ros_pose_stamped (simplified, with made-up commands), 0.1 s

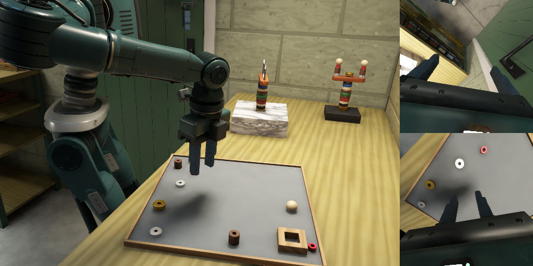R 303 -424 90, -4 5 -100, 75 66 1, 38. L 330 350 305, 0 0 -100, 0 100 0, 110. Base. Camera 220 -1041 436, 11 91 -40, 99 -12 1
right_pose: {position: {x: 0.3026, y: -0.4236, z: 0.0904}, orientation: {x: -0.413, y: -0.910, z: -0.016, w: 0.030}}
right_gripper: {position: 0.0376}
left_pose: {position: {x: 0.3301, y: 0.3500, z: 0.3050}, orientation: {x: 0.001, y: -1.000, z: 0.000, w: 0.000}}
left_gripper: {position: 0.1100}
base: {forward: 0.0000, left: 0.0000, turn_left: 0.000}

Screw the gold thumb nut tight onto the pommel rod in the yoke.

right_pose: {position: {x: 0.2536, y: -0.4436, z: 0.0754}, orientation: {x: -0.369, y: -0.929, z: -0.006, w: 0.014}}
left_pose: {position: {x: 0.3300, y: 0.3501, z: 0.3051}, orientation: {x: 0.001, y: -1.000, z: 0.000, w: 0.000}}
base: {forward: -0.0002, left: -0.0001, turn_left: 0.000}
